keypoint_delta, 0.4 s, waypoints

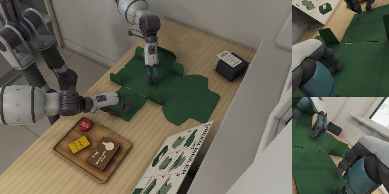R -96 895 645, 41 90 13, 86 -43 29, 27, tips 16 31 154, 30 78 155, 6 78 154. L 43 906 891, 4 100 0, -19 1 98, 83, tips 21 -5 153, 30 -107 154, 6 -108 154. Base. Camera 928, 2 78 63, 100 -2 0

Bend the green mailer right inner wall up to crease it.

R503486504514494506488507497t510511498i500500500m500500500 L499525504501500495499500504t501496500i500499500m500500501 B500500500
